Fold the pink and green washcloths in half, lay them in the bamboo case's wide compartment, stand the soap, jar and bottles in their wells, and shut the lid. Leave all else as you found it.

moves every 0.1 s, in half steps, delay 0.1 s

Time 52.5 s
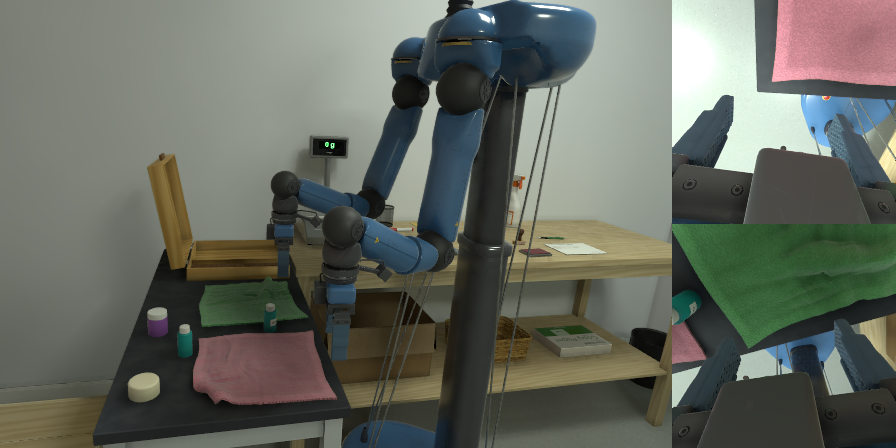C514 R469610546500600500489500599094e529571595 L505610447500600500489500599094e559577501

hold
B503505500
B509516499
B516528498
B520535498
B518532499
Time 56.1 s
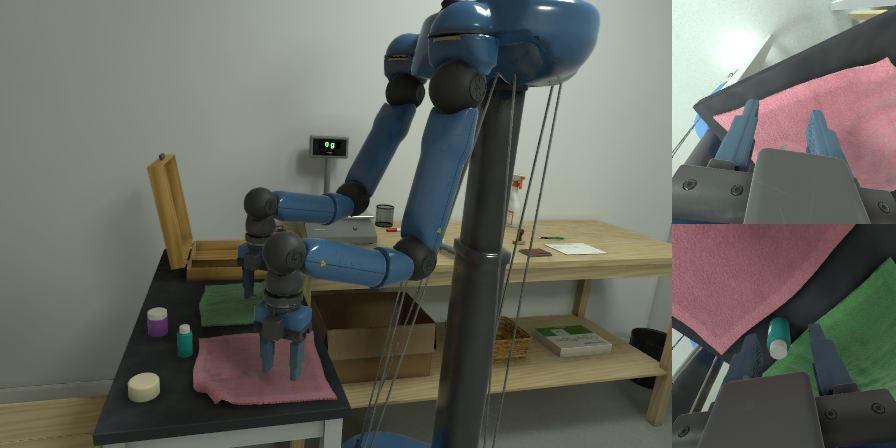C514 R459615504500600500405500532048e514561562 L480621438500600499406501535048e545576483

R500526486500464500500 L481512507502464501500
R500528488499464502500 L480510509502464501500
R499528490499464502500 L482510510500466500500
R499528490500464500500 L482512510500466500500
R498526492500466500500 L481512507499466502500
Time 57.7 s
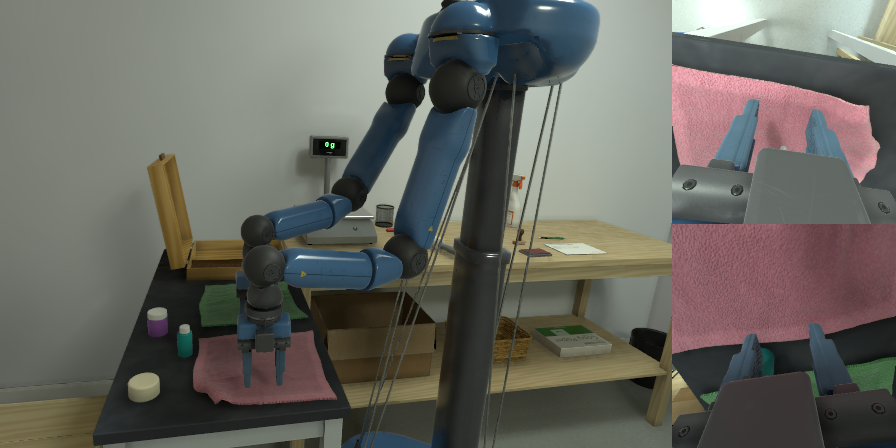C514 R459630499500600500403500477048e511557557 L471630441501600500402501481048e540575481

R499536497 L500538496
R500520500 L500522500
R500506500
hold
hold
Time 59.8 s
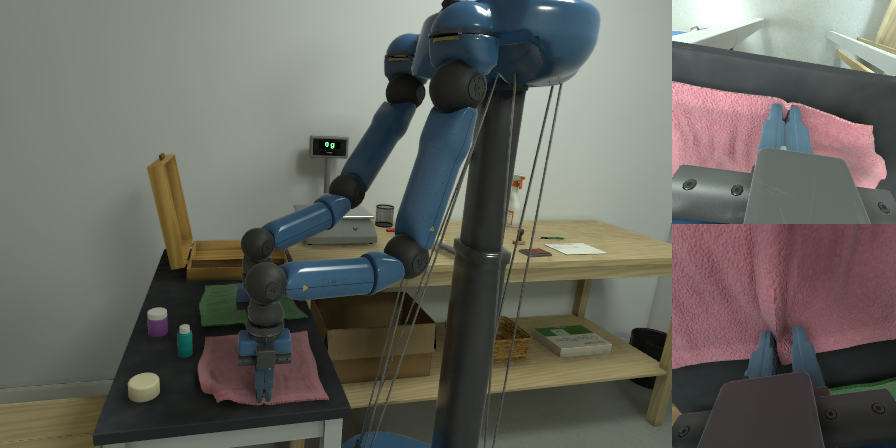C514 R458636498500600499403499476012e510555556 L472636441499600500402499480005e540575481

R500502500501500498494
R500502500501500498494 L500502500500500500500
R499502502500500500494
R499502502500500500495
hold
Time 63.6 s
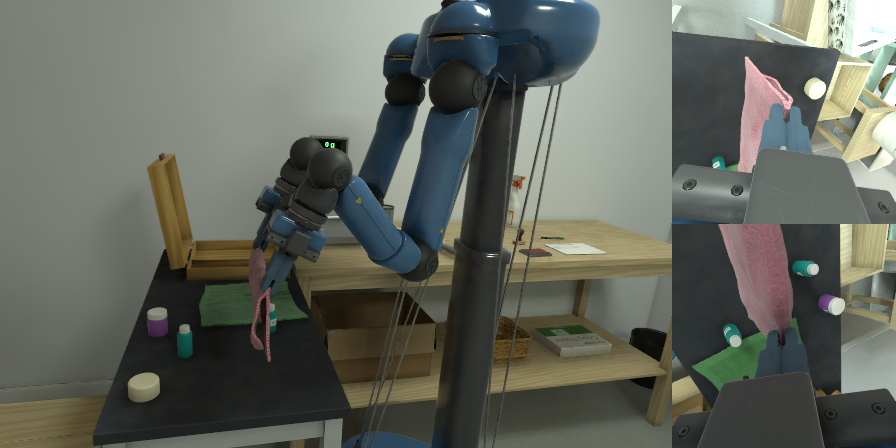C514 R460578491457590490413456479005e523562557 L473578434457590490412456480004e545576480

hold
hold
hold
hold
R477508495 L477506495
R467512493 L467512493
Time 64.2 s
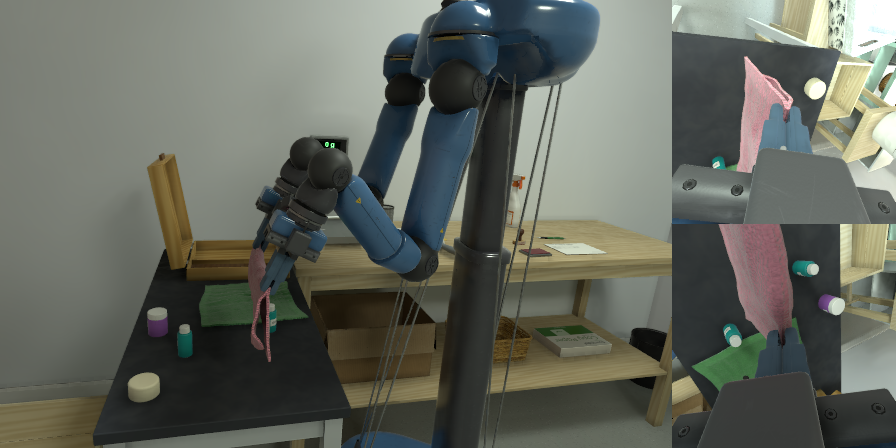C514 R460578491457590490413456479005e523562557 L473578434457590490412456480004e545576480

R512502503 L512504503
R556492512 L556492512501500503500
R516500505 L517498504
R458510492 L459510490
R489502498 L488502497
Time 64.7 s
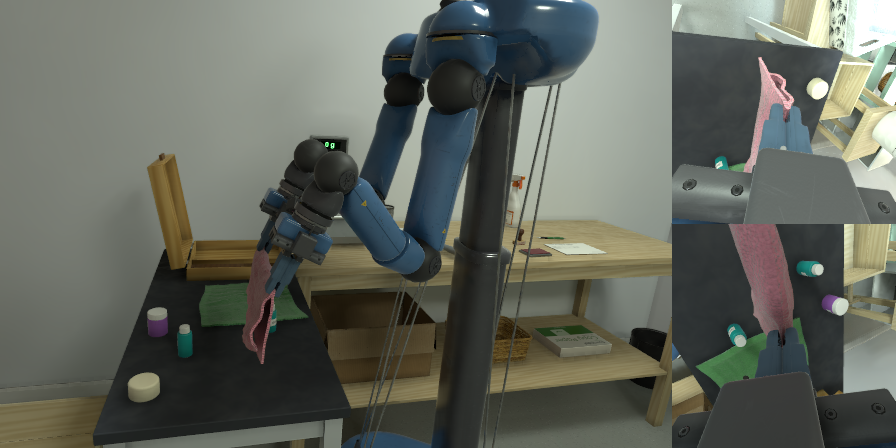C514 R461579491457590490413456479005e523563558 L474579434456590490413455480004e547576481

R544490509 L543488511
R531488508 L531488508
R490490501 L491492499
R481496497 L479496496
R488500497
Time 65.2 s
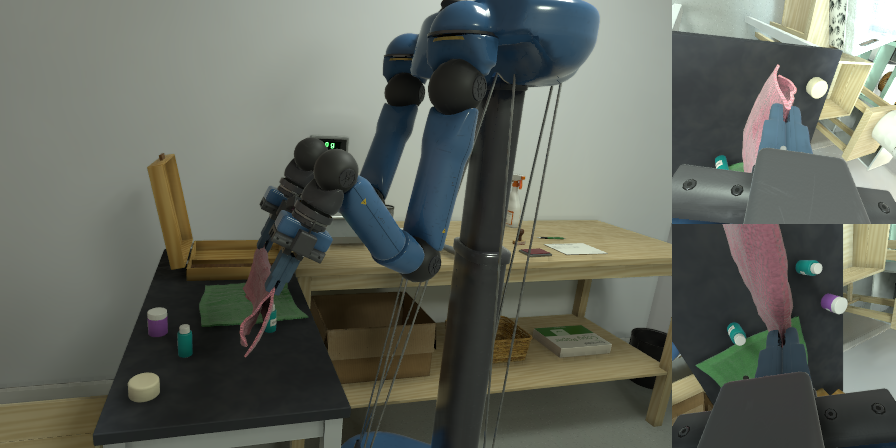C514 R461578492457590490413456479005e523563558 L474578435457590490413456480004e546576481

hold
hold
hold
hold
hold
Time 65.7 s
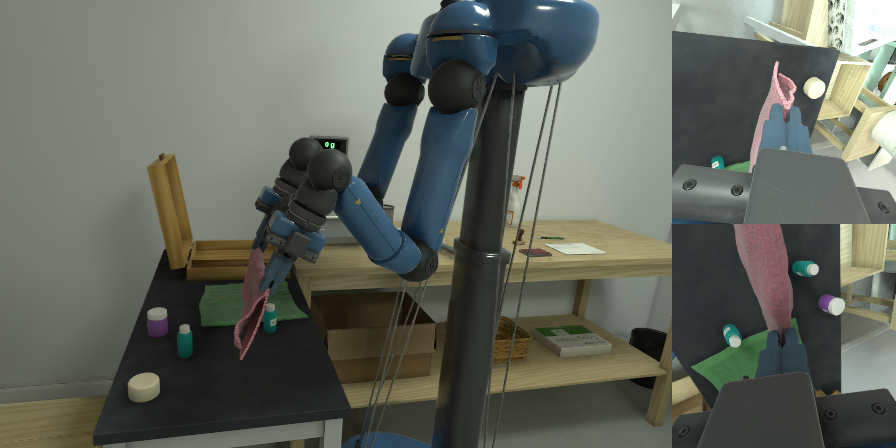C514 R460578491458590490412456479005e523562557 L473578434457590490413456480004e545576480

hold
hold
hold
hold
hold
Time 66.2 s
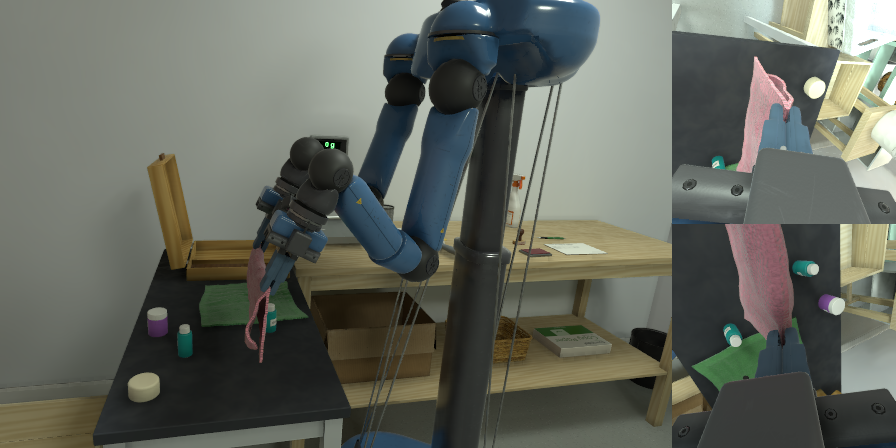C514 R460578491457590490413456479005e523562557 L473578434457590490413456480004e546576480

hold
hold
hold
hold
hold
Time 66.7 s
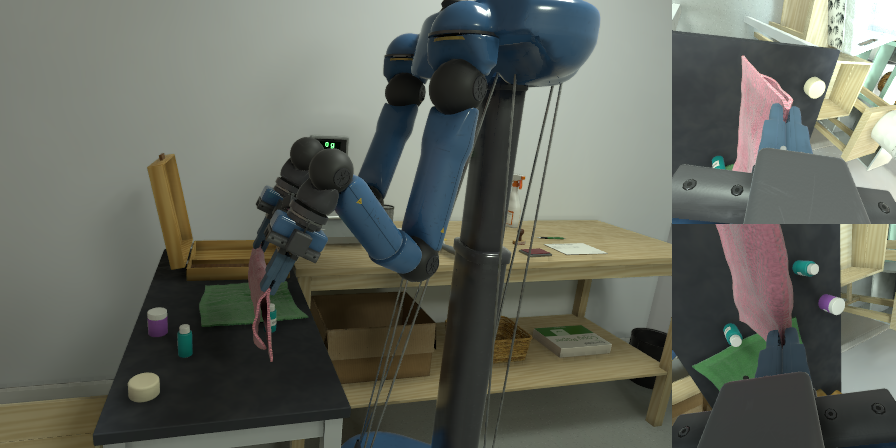C514 R460578491457590490413456479005e523562557 L473578434457590490413456480004e546576480

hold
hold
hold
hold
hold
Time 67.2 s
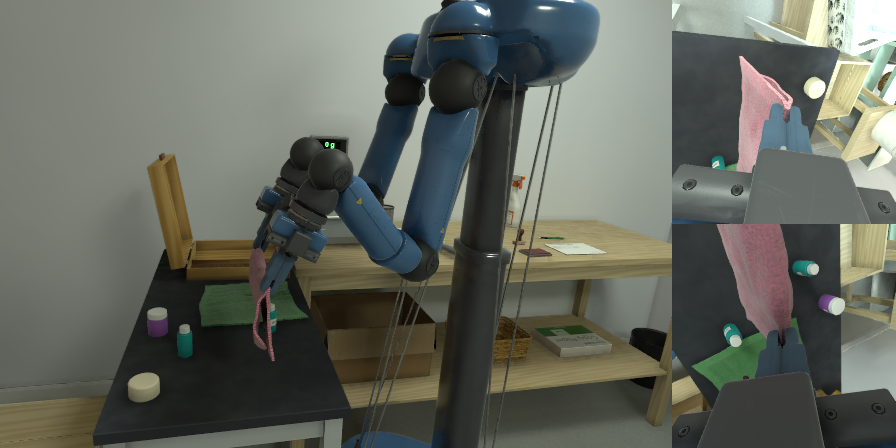C514 R460578491457590490413456479005e523562557 L473578434457590490413456480004e546576480

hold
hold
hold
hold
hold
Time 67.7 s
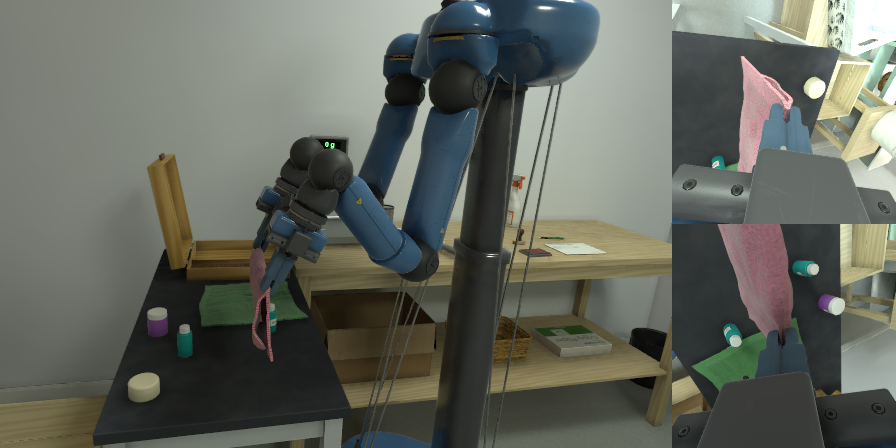C514 R460578491457590490413456479005e523562557 L473578434457590490413456480004e546576480

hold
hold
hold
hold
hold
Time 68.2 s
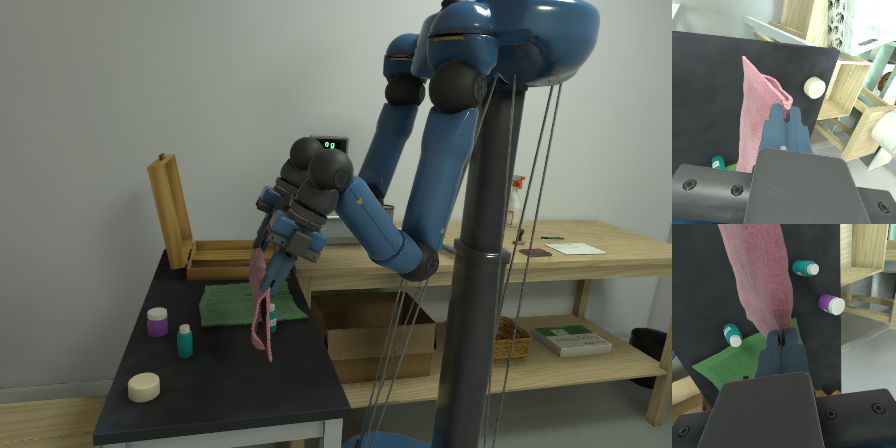C514 R460578491457590490413456479005e523562557 L473578434457590490413456480004e546576480

R487518501500500496500 L489518502500500496500
R475540503504500491500 L476540504502500489500
R465558503504500486500 L465558503503500485500
R459572505503500485500 L460570503503498485500
R466580504501498487500 L470578502504498486500
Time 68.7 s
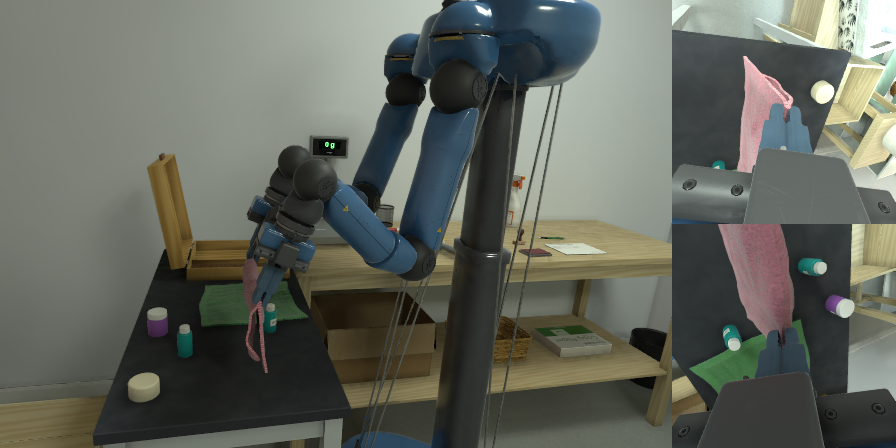C514 R455586492464593492410463478005e519561557 L468586435464593492410463479004e543575480

R486580503502498489500 L488580504502500489500
R521570509502500494500 L521572509500500496500
R552560515 L553560513
R570550517498500503500 L572548518500500504500
R575544517498500506500 L574544519498500506500
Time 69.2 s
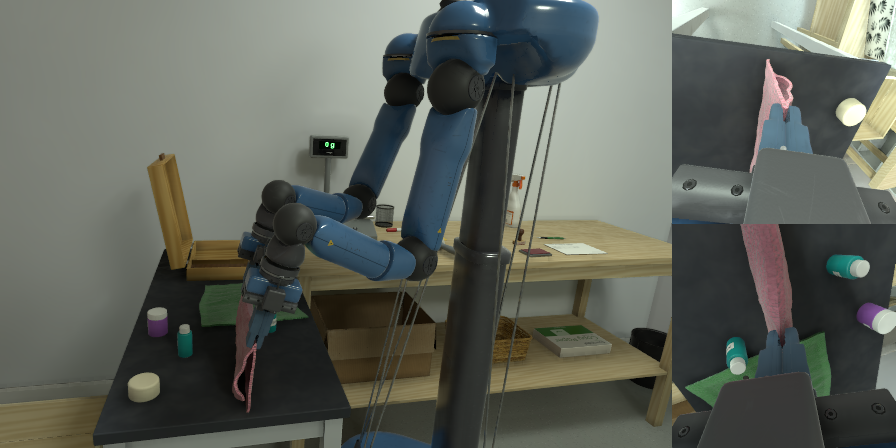C514 R455607493472596493407471477005e520563561 L469607436471595493407470478004e548577484

R566552516497500508500 L566552516498500506500
R553562513497500508500 L553562513498500506500
R543570511498500506500 L543568511498500506500
R535568508500500504500 L535568508498500503500
R525556506 L526556505499500502500
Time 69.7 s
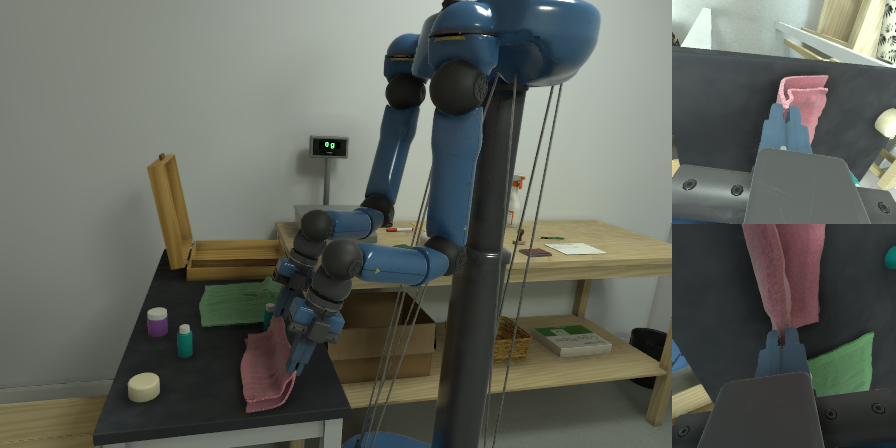C514 R473623497465593491409464478005e533571572 L486623441465593492409464479004e566578498

R516538505499500502500 L517540504
R508520503 L508520503
hold
hold
hold
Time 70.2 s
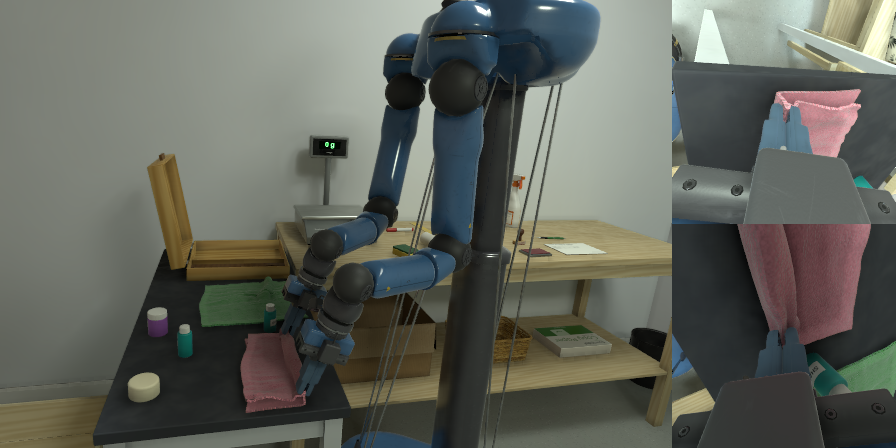C514 R476632498464593491410462478005e535573574 L490632442464593492410463479004e569577501

L500500500499500502500
L500500500499500502530
hold
L500498500
hold
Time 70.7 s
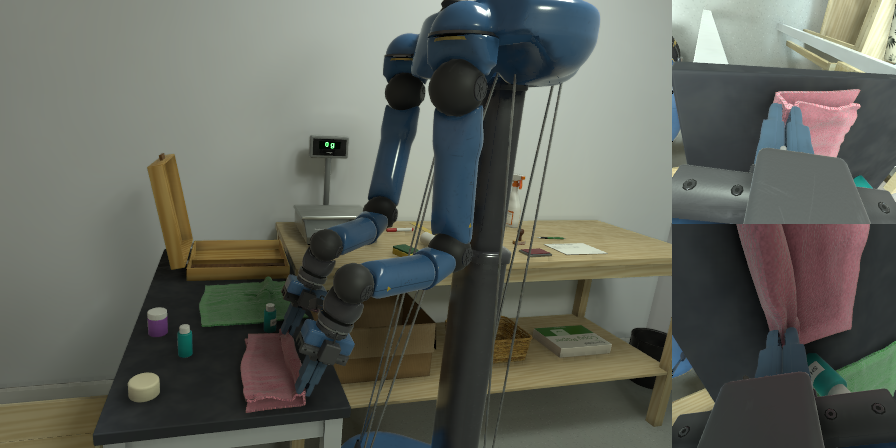C514 R476632498464593491410462478005e535573574 L490632441463593491410462479013e569577502

hold
hold
L502498501501498498500
L504484500503494495500
L504466500504490491500
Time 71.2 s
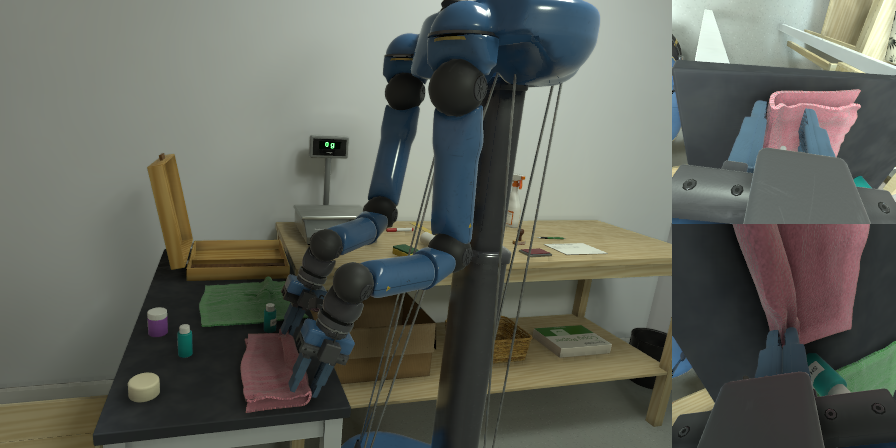C514 R476632498464593491410463478005e535573574 L490632442464593492410463478034e569577502

L487458501507484485500
L466460502510478480500
L443476499511474476500
L427494499511474476500
L423502498511476476500
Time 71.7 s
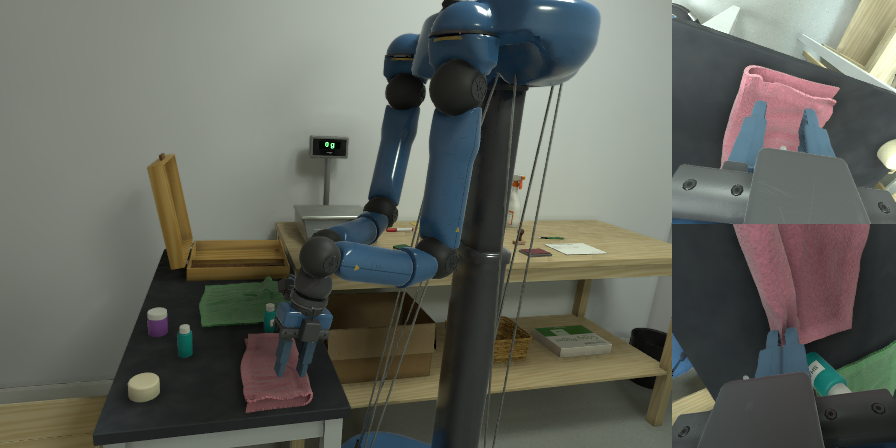C514 R476632498464593491410462478005e535573574 L481623442482598494411481458034e559578492

R500500500 L429502500510478478500
L443500499508482484500
L461498501506486490500
L482498503503492495500
L494498501501498498500
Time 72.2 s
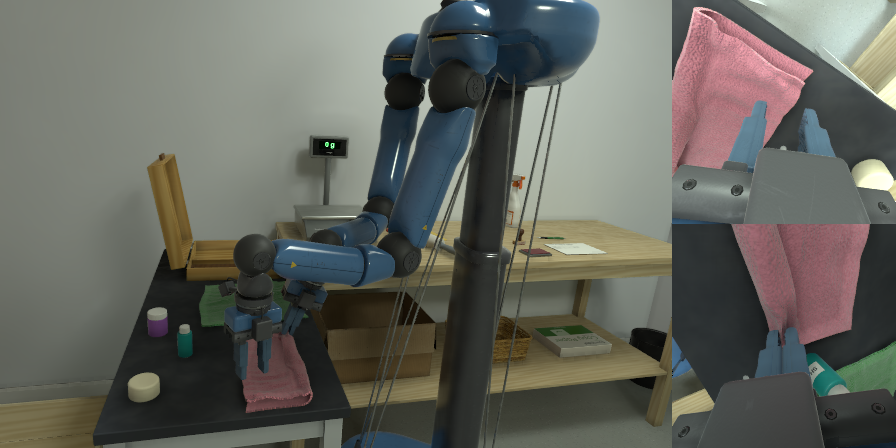C514 R476632498464593491410463478005e535573574 L465623442499600500418499442034e536574480

L500498500
hold
L503500499499502502503
L513502499497506505500
L526504500496510509500
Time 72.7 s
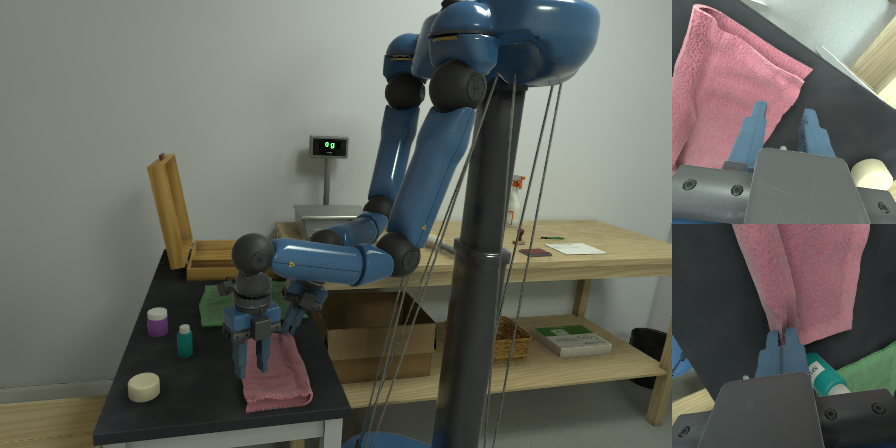C514 R476632498464593491410463478005e535573574 L466623441499600499418499443034e536573480

L542504501495518516500
L554504501491524521500
L561504501488524523500
L561504501488524523500
L558504502489526524500
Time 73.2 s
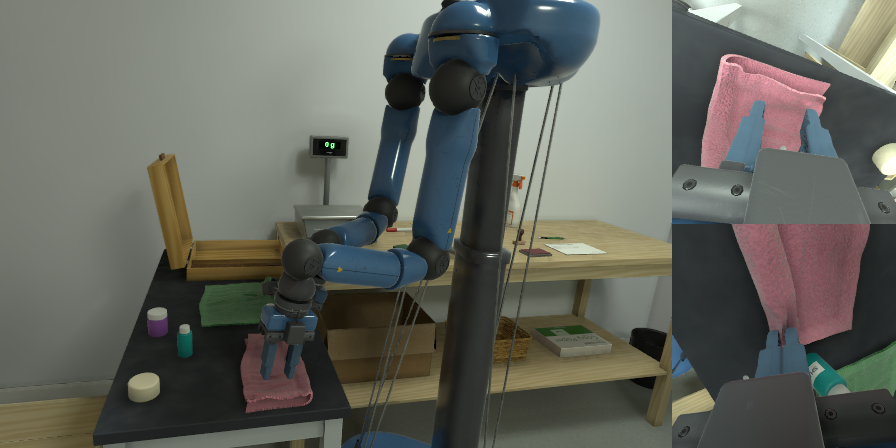C514 R476632498464593491410463478005e535573574 L479625442481598494410480460037e554577489

L556508502490524522500
L548524500492518516500
L533538497494512510500
L511540498497506505500
L497532498
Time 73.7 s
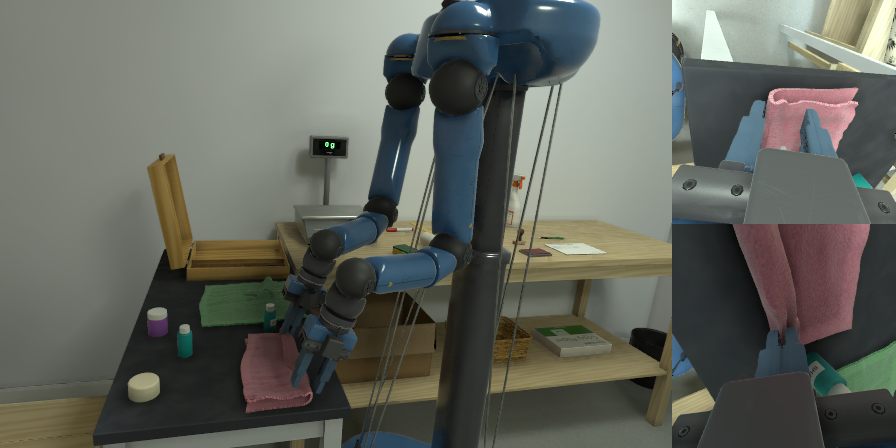C514 R476632498464593491410462478005e535573574 L491631441464593491410463479037e570577502

L494518498
hold
hold
hold
hold
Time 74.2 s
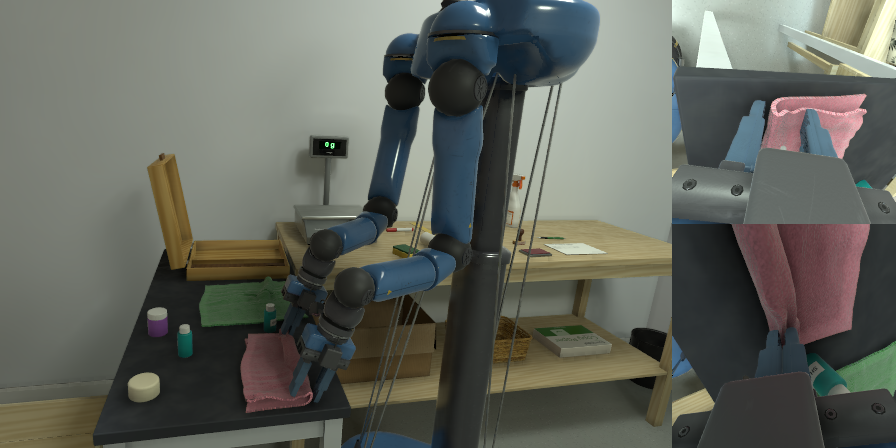C514 R476632498464593491410463478005e535573574 L490634441464593491410463479037e569577502

L500500500500500500463
hold
hold
hold
hold
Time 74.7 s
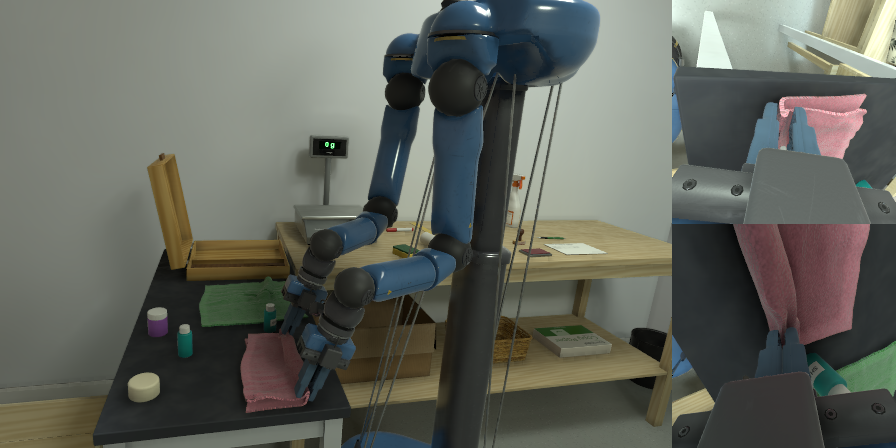C514 R476632498464593491410463478005e535573574 L490634441464593491410463479008e569577502

hold
hold
hold
R495484497 L494482498
R487464494 L487462494
R478446490 L476442489500502500500
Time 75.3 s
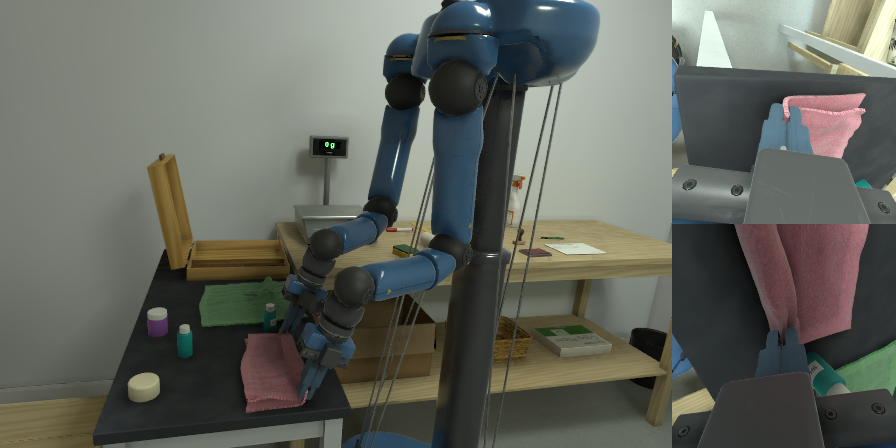C514 R476631498464593491410462478005e535573574 L490633441464593491410463479005e569577502

R471434486 L466428486
R461428482 L459424483
R454428480 L454424480
R452426479 L452422479
R456422479501500503500 L455420481501500503500
